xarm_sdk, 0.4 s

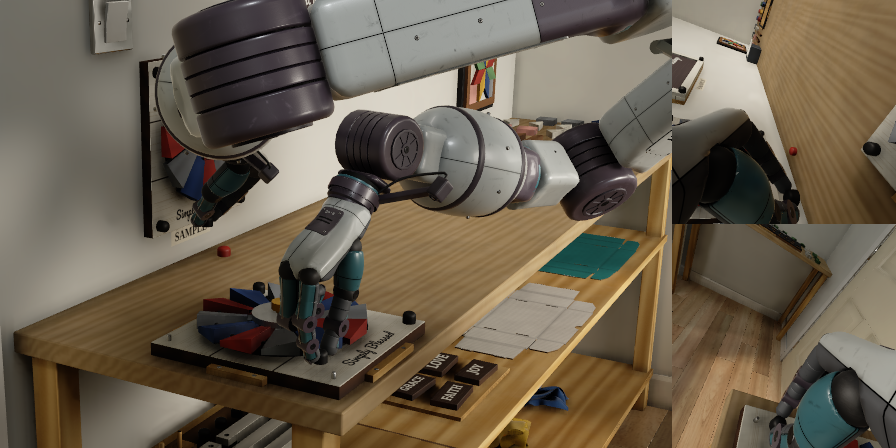R 413 374 55, 0 3 -100, 2 100 3, 1, tips 21 42 153, 24 74 155, 9 54 86. L 733 266 133, 58 13 -81, -26 97 -3, 2, tips 22 -42 153, 24 -75 155, 9 -54 86. Base. Camera -402 1255 531, 65 -72 -27, -74 -67 2
right.set_servo_cartesian([413.5, 374.0, 54.7, 178.5, -0.2, 178.9])
right.set_gripper_position(9)
right.move_thumb(21.3, 42.4, 153.5)
right.move_index(24.2, 73.9, 155.2)
right.move_middle(9.0, 54.3, 85.8)
left.set_servo_cartesian([733.3, 265.9, 133.2, -177.7, 36.0, -163.9])
left.set_gripper_position(13)
left.move_thumb(21.6, -42.2, 153.2)
left.move_index(24.1, -74.7, 155.1)
left.move_middle(8.8, -54.1, 85.7)
base.move(0.0, 0.0, 0.0)

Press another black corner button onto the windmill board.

right.set_servo_cartesian([395.6, 374.6, 52.8, 178.5, -0.2, 178.9])
right.set_gripper_position(0)
right.move_thumb(22.1, 47.5, 152.3)
right.move_index(24.8, 69.0, 153.9)
right.move_middle(8.9, 54.2, 86.5)
left.set_servo_cartesian([733.3, 265.7, 133.1, -177.7, 36.0, -163.9])
left.set_gripper_position(0)
left.move_thumb(22.0, -46.6, 152.1)
left.move_index(24.5, -69.9, 154.5)
left.move_middle(8.8, -54.1, 85.6)
base.move(0.0, 0.1, 0.0)
